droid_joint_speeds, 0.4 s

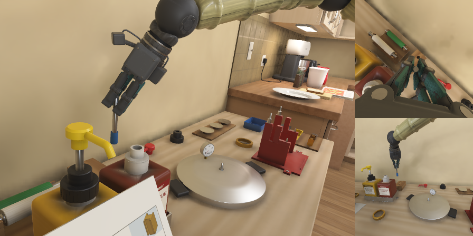R joints 121 19 62 96 94 50 50, 836 102 256, 46 23 -86, 46 -89 0, 10. Torso joints 591. Camera 420 479 418, 52 -79 -32, -81 -57 11

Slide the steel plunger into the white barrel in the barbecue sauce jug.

[0.21, 0.17, 0.15, 0.30, 0.18, 0.11, -0.14, 1.00, 0.000]
